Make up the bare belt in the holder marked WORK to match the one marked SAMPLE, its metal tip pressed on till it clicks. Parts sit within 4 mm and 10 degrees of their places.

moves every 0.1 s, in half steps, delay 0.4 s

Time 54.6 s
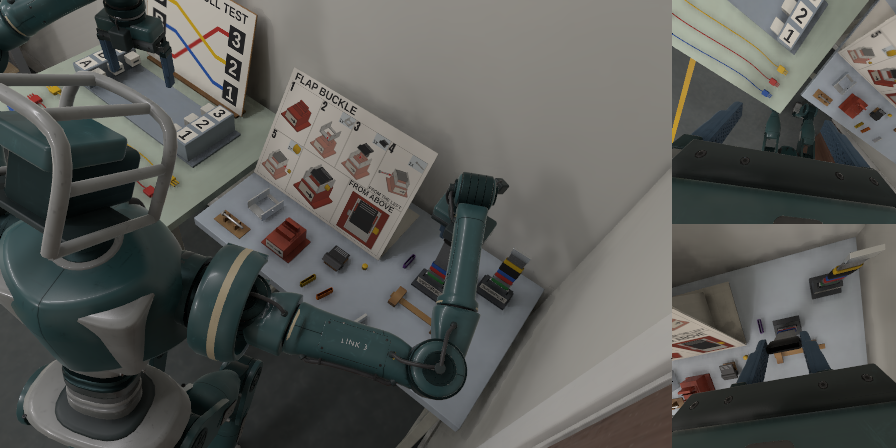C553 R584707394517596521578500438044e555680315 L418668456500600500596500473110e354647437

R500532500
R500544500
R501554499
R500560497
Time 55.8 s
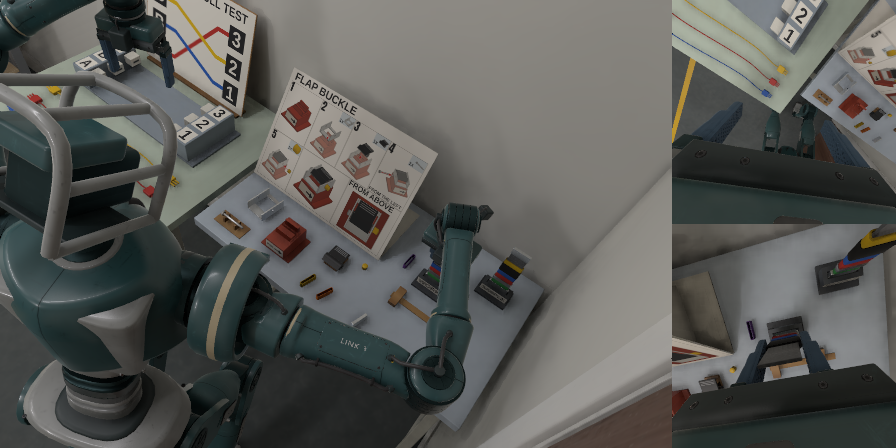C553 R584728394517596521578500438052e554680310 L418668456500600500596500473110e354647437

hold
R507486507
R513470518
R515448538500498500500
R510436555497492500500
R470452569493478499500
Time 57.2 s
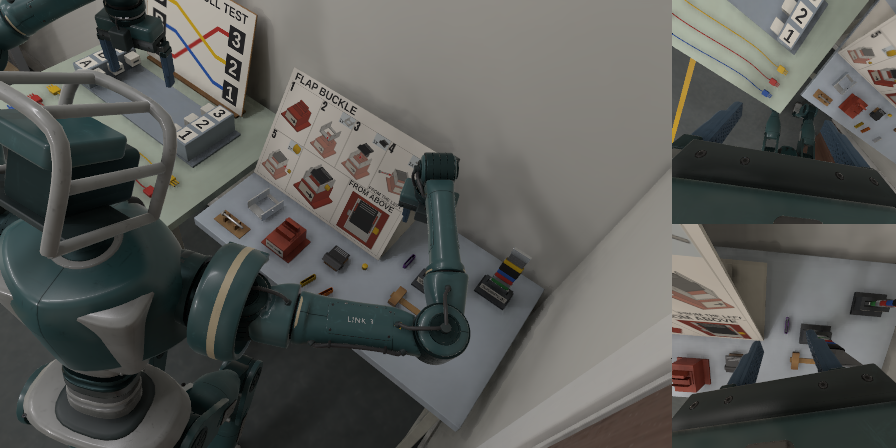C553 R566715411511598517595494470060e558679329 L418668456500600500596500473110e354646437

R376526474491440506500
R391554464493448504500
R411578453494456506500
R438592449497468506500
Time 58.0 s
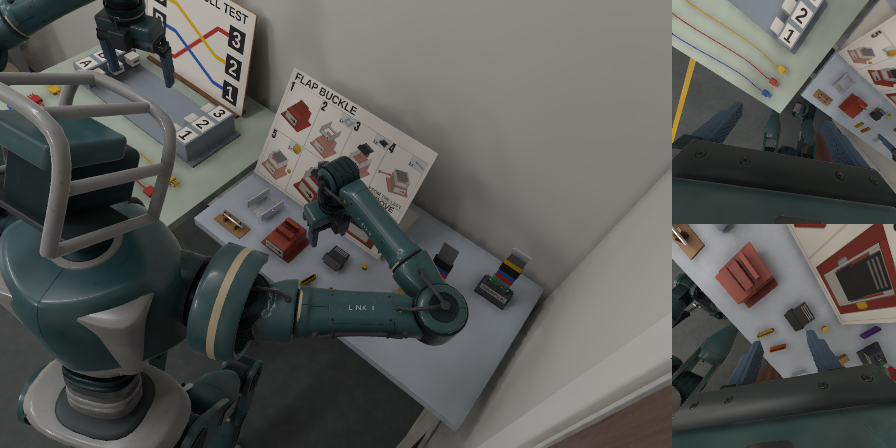C553 R516726402499600507586498551060e559679336 L418668457500600500596500473110e354647437

hold
hold
hold
R501510499
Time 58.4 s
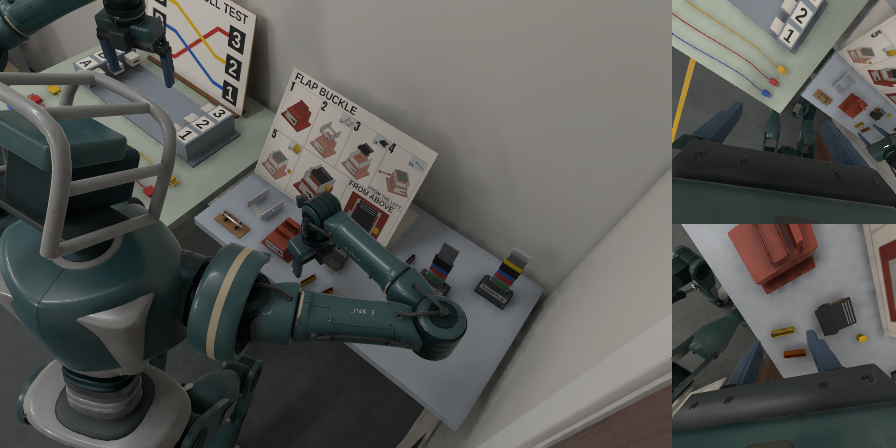C553 R509742393496600505579500561060e559683332 L418668456500600500596500473110e354647437

R503522497
R503540497
R503548497
R500544497
R499530499500500500478
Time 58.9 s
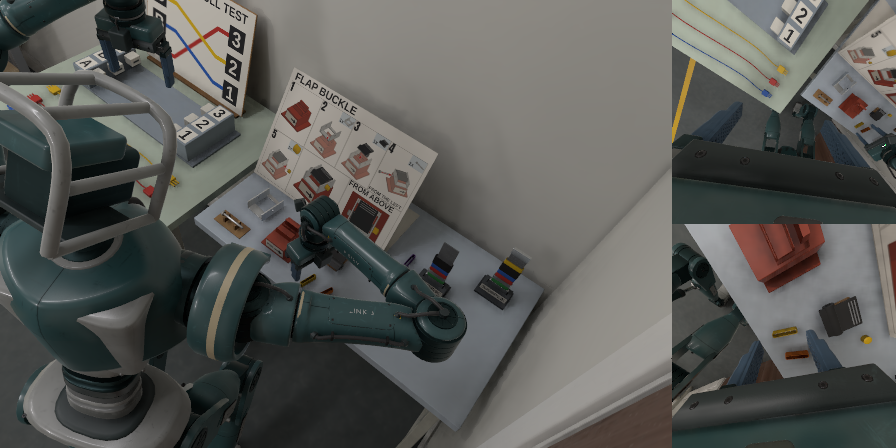C553 R509742393496600505579500561060e559683332 L418668456500600500596500473110e354647437

R500516500
hold
hold
hold
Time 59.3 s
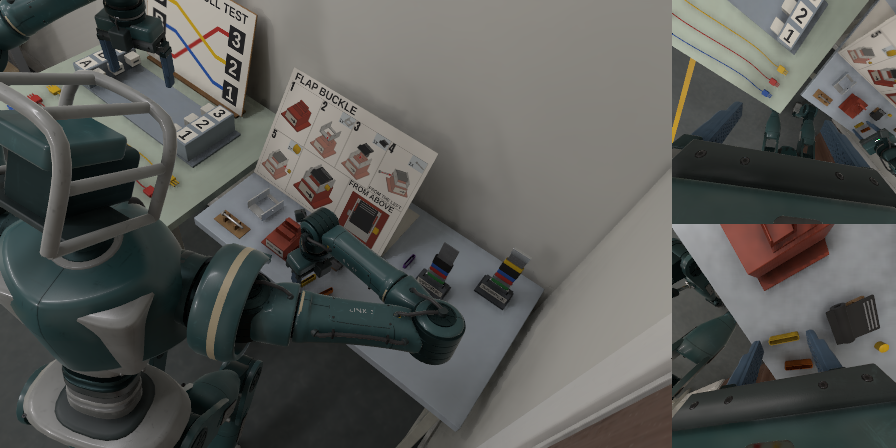C553 R509751393496600505579500561060e559685332 L418668456500600500596500473110e354647437

R500482500
R500462500500502500495
R507430493500504500500
R516408482500508500500
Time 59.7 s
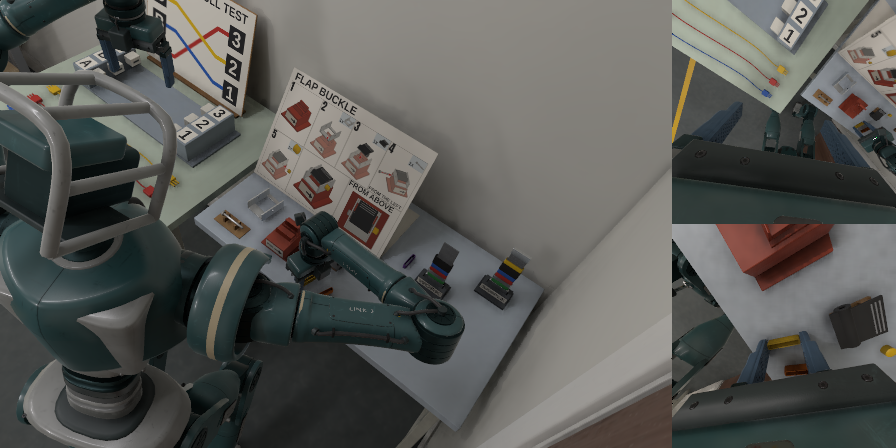C553 R509753393496600505579500561043e559685333 L418668456500600500596500473110e354647437

R530394465500518500500
R547394454497528500500
R571404458497540500500
R594418472497550500500e482502436
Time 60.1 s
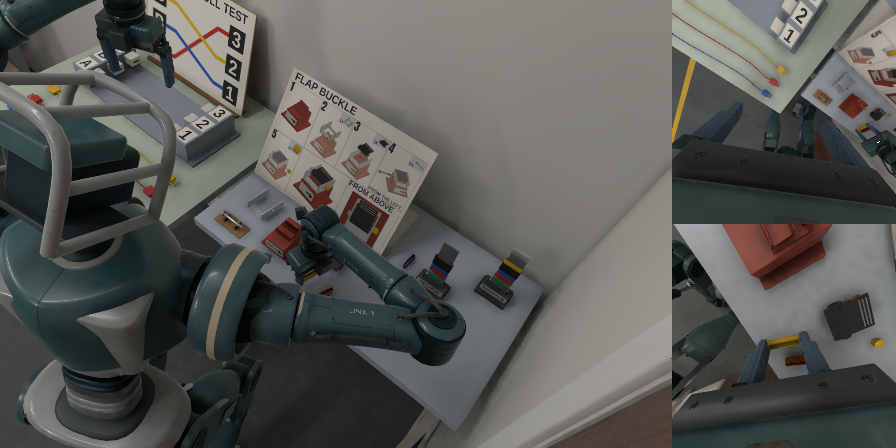C553 R510745392496600505580500560043e558683330 L418668457500600500596500473110e354647437

R612436494497560500500e490506465
R623452511497568500500e499504490
R627464521497570497500e504498510
R631468525499572496500e508498523
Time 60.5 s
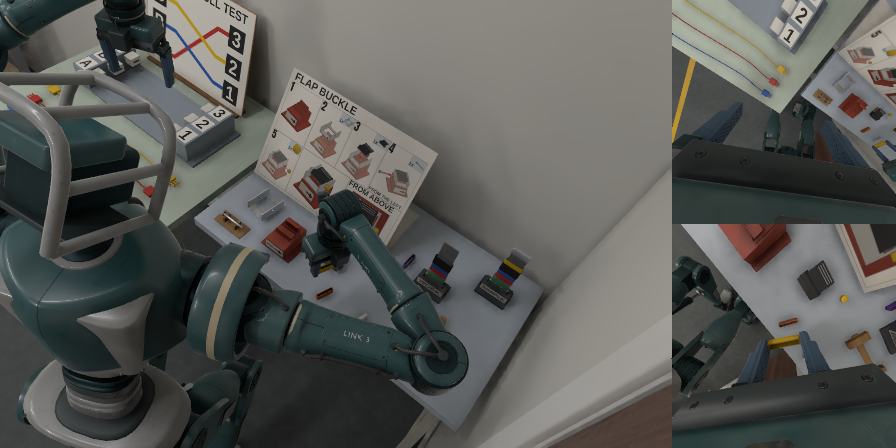C553 R522722383497600506592500540043e554680312 L418668456500600500596500473110e354647437

R631468528500572497500
R630470526500572497500
R620476525501566496500
R607482521501556496500
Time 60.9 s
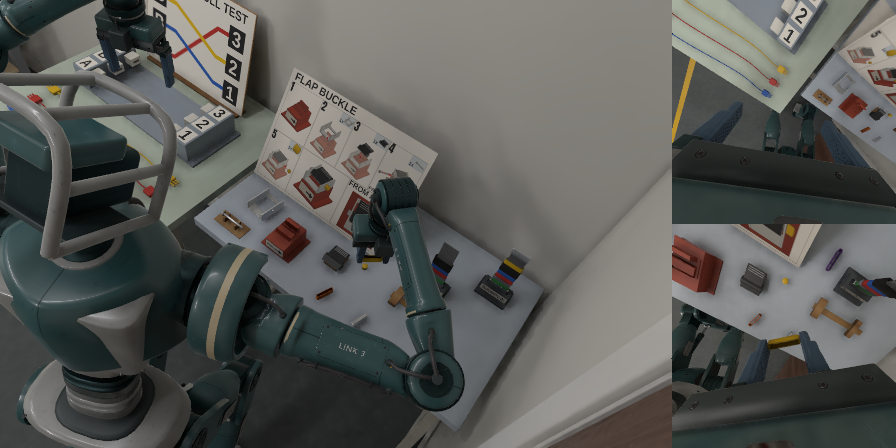C553 R547712386500600505600501493043e555680312 L418668456500600500596500473110e354647437

R579498512500536497500
R551512506500516497500
R527514502
hold
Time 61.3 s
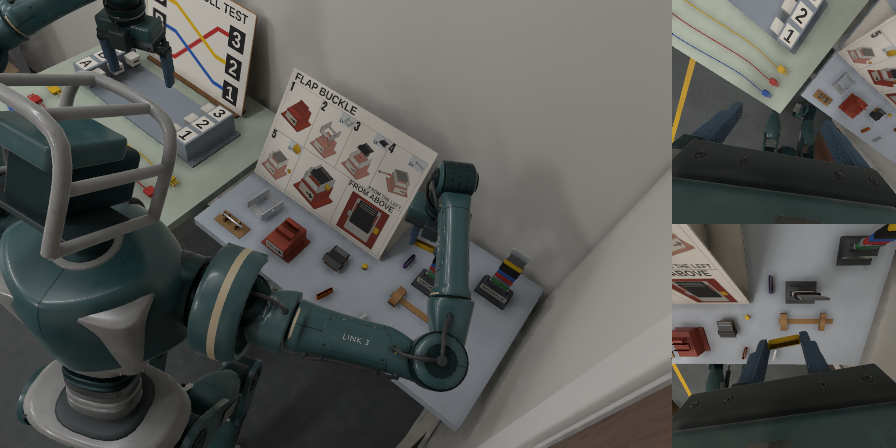C553 R570706390502600506588501452043e556679319 L418668456500600500596500473110e354647437

hold
hold
R504502504
R507504510
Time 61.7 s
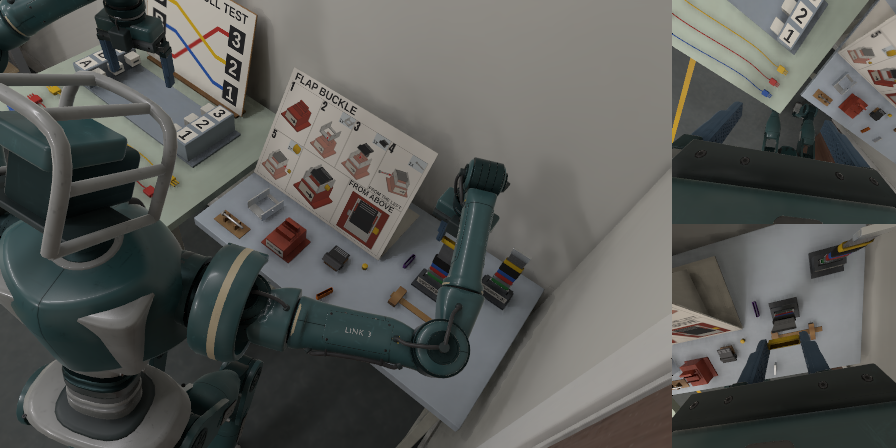C553 R582707392504600505579500438043e557679322 L418668456500600500596500473110e354647437

R507506510
R504506507
R503508503
R500510500
R501512499
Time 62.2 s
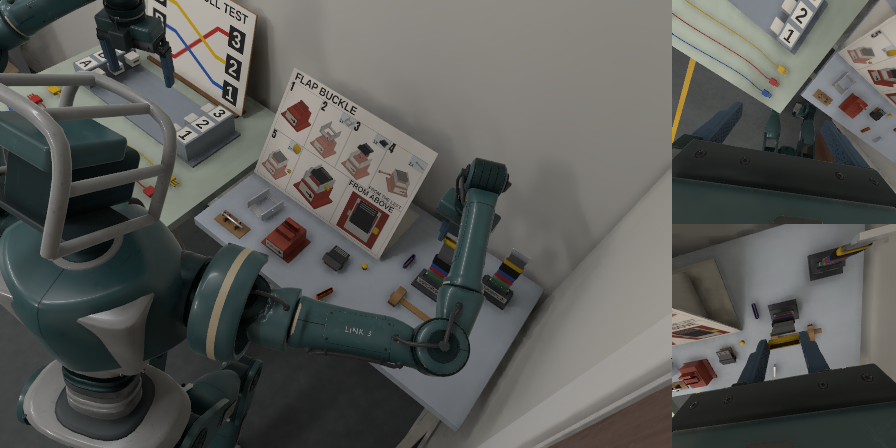C553 R582707393504600505579500438043e558679324 L418668456500600500596500473110e354647437

R500516500
R500522500
R500528500
R499542499
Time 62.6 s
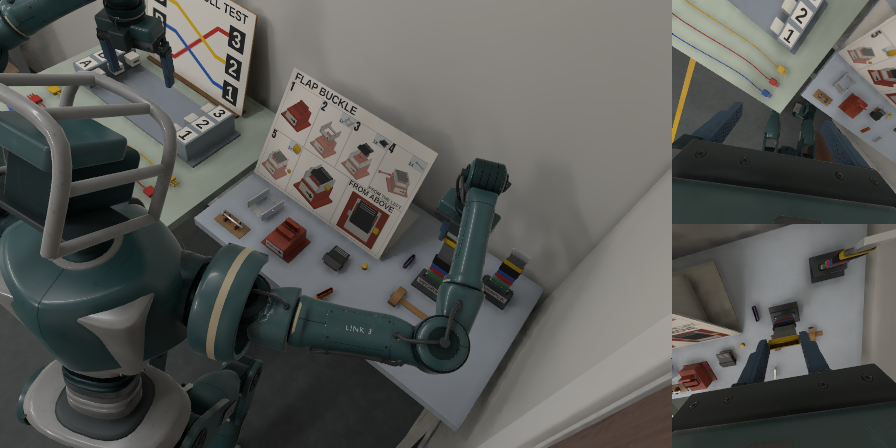C553 R583709394505600505579500438043e558679324 L418668456500600500596500473110e354647437

R499552499
R500544500
R500526500501500501516
R500512500
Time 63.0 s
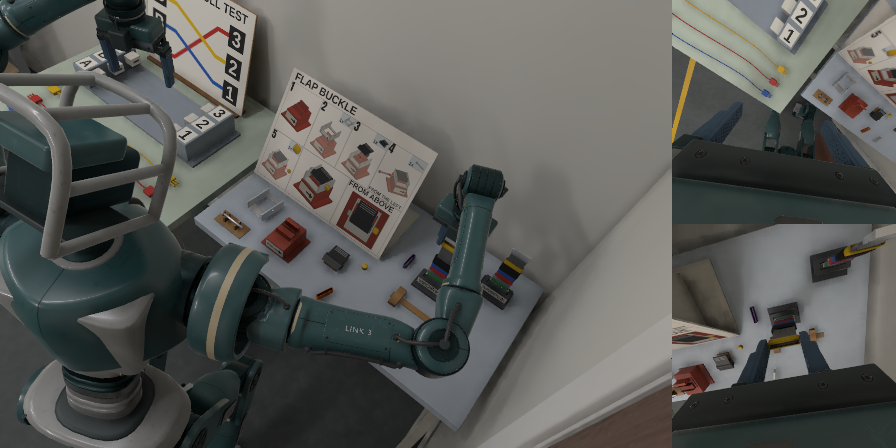C553 R583713394505600505579500438043e557680322 L418668456500600500596500473110e354647437

R500506500500500500500
hold
R500500500
hold
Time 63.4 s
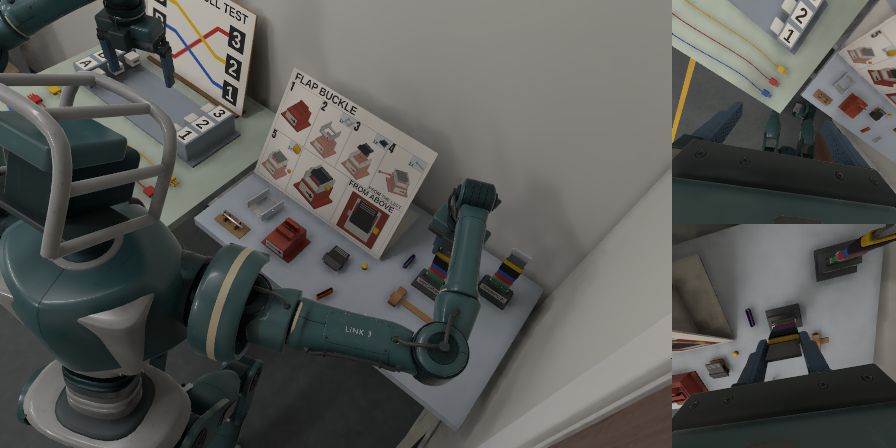C553 R583722394504600505579500438043e557680321 L418668456500600500596500473110e354647437

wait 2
R493492490
R482484476500498500500
R462474453501490501500
R450470435503478503500
